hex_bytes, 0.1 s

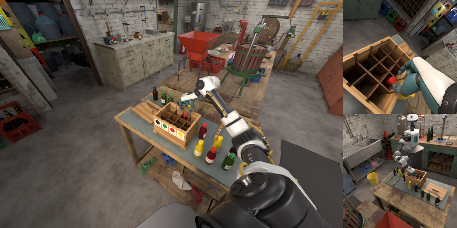R 94 495 583, -1 100 0, -92 -1 40, 19, tips 15 23 125, 15 71 126, 6 44 72, -10 41 64, -22 39 59. Base. Head -35 40. Camera 664, 1 67 74, 100 -1 0

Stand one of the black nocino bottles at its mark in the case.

7BD83E7D28007FF8D4CCD8008008008008008008007FF80F8017F3809800800800800800800800800
